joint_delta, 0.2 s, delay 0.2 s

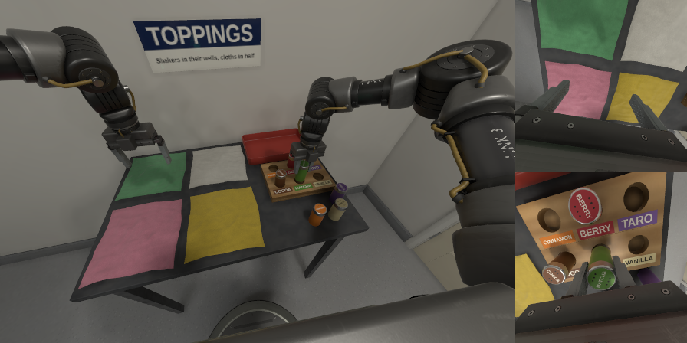R joints 110 27 -122 92 -66 17 -32, 571 -255 95, 0 1 -100, 8 -100 -1, 41. L joints 122 26 -124 89 -72 29 149, 574 267 205, 0 0 -100, 0 -100 0, 110. Torso joints 671. Base. Head -9 46. Camera 130 -12 569, 69 -11 -72, -15 -99 0

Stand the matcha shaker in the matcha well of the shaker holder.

R489497498498503490507490 L500500500501500500500500
